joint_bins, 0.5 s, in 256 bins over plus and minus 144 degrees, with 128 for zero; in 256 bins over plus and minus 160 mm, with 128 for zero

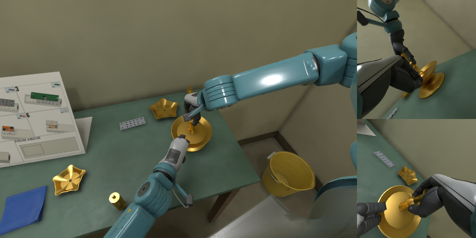R joints 98 62 -113 126 37 -65 88, 471 -264 119, 0 0 -100, 99 -12 0, 22, tips 14 26 124, 20 63 125, 4 61 125. L joints 22 -1 -63 90 -31 -25 44, 412 -205 62, 45 -49 -74, -51 54 -67, 0, tips 14 -42 123, 21 -51 125, 4 -51 125. Torso joints 300. Base. Head -28 49. Camera 140 -37 573, 58 -31 -75, -46 -89 0

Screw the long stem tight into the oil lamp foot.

123 112 136 116 144 96 170 18 128 128 128 128 128 128 128 128 128 128 128 128 128 128 128 128 0 128 128 128 128 128 128 128 128 128 129 128 128 128 128 128
